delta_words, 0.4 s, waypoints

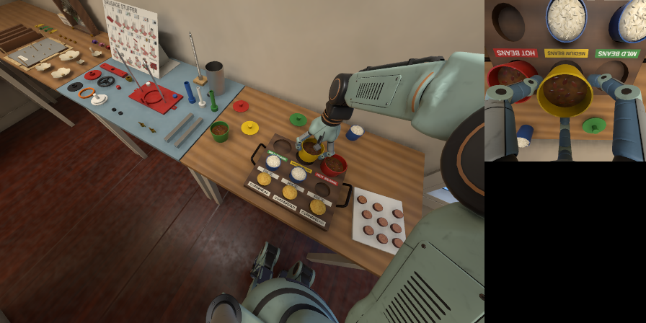R 268 516 345, 1 100 -1, -50 1 87, 77, tips 0 -47 146, 41 22 146, -40 22 146. Base. Camera 613, 0 88 48, 100 0 0

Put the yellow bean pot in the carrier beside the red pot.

R left 1 down 30 cw 1 close 15t500512498i485490497m515491497 B500500500
